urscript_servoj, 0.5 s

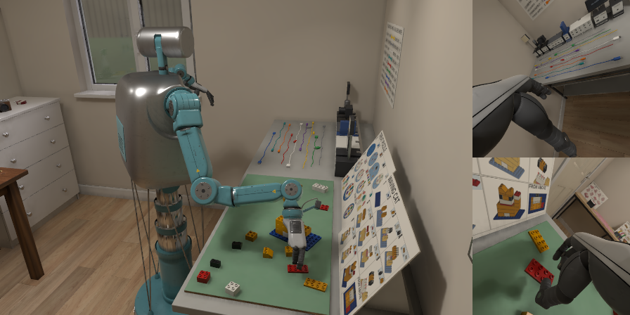R joints -2 33 35 85 -7 -95 82, 235 -676 39, 0 0 -100, -49 -87 0, 27, tips 16 18 107, 16 76 108, 6 43 74. L joints -52 69 67 130 73 -69 22, 350 446 276, 0 0 -100, -100 0 0, 96, tips 15 12 123, 21 -106 124, 4 -106 125. Torso joints 383. Base. Camera -303 -1430 781, 38 84 -39, 90 -42 -3
servoj([-0.0296, 0.5681, 0.6147, 1.4882, -0.1165, -1.6613, 1.4351]) # right
rq_move(185) # right
set_thumb([0.016, 0.018, 0.107]) # right
set_index([0.016, 0.076, 0.108]) # right
set_middle([0.006, 0.043, 0.074]) # right
servoj([-0.9056, 1.1990, 1.1618, 2.2712, 1.2789, -1.2111, 0.3779]) # left
rq_move(0) # left
set_thumb([0.015, 0.012, 0.123]) # left
set_index([0.021, -0.106, 0.124]) # left
set_middle([0.004, -0.106, 0.125]) # left
set_torso([0.383])
set_base([0.000, 0.000, 0.0000])

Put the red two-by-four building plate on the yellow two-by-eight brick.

servoj([-0.0120, 0.5435, 0.5802, 1.3893, -0.1520, -1.5667, 1.4748]) # right
set_thumb([0.016, 0.018, 0.106]) # right
set_index([0.016, 0.076, 0.107]) # right
set_base([0.000, 0.000, -0.0001])
